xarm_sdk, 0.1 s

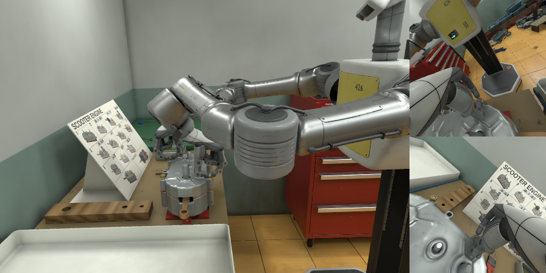R 683 -70 894, -1 0 -100, 99 12 -1, 0, tips 18 38 122, 19 63 123, 7 47 73, -11 44 64. L 551 74 894, 0 0 -100, 95 32 0, 2, tips 18 -38 122, 19 -64 124, 7 -48 71, -11 -45 64. Base. Camera 546 822 1243, 2 -96 -30, -100 -1 -4
right.set_servo_cartesian([682.8, -70.1, 893.6, -179.7, 0.0, 96.9])
right.set_gripper_position(3)
right.move_thumb(17.6, 38.1, 121.9)
right.move_index(18.9, 62.7, 123.4)
right.move_middle(6.9, 46.7, 72.6)
right.move_ring(-11.0, 44.2, 64.3)
left.set_servo_cartesian([551.2, 74.3, 893.6, -179.9, 0.1, 108.7])
left.set_gripper_position(13)
left.move_thumb(17.6, -38.2, 122.2)
left.move_index(18.8, -64.1, 123.9)
left.move_middle(7.1, -47.9, 71.4)
left.move_ring(-10.5, -45.3, 63.7)
base.move(0.0, 0.0, 0.0)

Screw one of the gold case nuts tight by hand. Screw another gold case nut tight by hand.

right.set_servo_cartesian([682.9, -70.4, 893.7, -179.7, 0.1, 117.0])
right.set_gripper_position(36)
right.move_thumb(17.1, 34.5, 122.0)
right.move_index(18.4, 65.7, 123.4)
right.move_middle(6.8, 46.9, 72.9)
right.move_ring(-11.0, 44.7, 64.4)
left.set_servo_cartesian([550.8, 74.0, 892.9, -180.4, -0.1, 128.8])
left.set_gripper_position(35)
left.move_thumb(17.1, -35.7, 122.2)
left.move_index(18.3, -67.0, 123.9)
left.move_middle(7.1, -47.8, 72.1)
left.move_ring(-10.5, -45.2, 63.8)
base.move(0.1, 0.0, 0.0)
